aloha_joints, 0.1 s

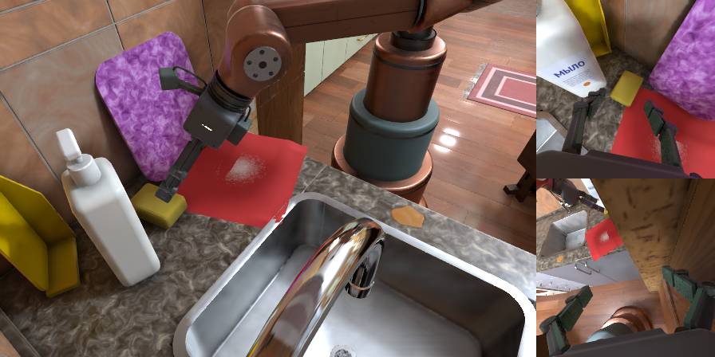R joints 34 45 -76 129 20 -53 -134, 416 23 1089, 33 57 -75, 78 -61 -13, 138. L joints 18 31 -4 71 38 -54 155, 660 498 962, 57 -8 -82, -33 -93 -14, 84. Torso joints 694. Camera 554 947 1377, -8 -70 -71, -99 15 -4
[0.308, 0.542, -0.078, 1.243, 0.661, -0.946, 2.711, 0.61, 0.591, 0.779, -1.322, 2.244, 0.351, -0.928, -2.341, 1.00, 0.694]

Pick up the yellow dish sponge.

[0.417, 0.487, -0.107, 0.997, 0.653, -0.819, 2.664, 0.61, 0.591, 0.779, -1.323, 2.245, 0.350, -0.928, -2.341, 1.00, 0.694]
